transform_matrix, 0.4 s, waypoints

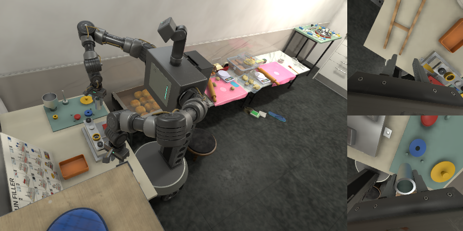R 407 -276 100, 0 0 -100, 65 -76 0, 39. L 487 253 202, 0 0 -100, 43 -90 0, 41. Base. Camera 684 779 1118, -48 -52 -71, -83 53 17
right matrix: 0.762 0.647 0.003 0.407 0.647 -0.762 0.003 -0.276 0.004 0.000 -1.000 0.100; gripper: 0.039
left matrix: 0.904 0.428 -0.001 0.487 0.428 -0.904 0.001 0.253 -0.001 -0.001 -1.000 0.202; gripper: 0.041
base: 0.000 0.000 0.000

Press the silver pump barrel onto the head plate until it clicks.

right matrix: 0.724 0.690 -0.001 0.424 0.690 -0.724 0.001 -0.243 0.000 -0.001 -1.000 0.163; gripper: 0.029
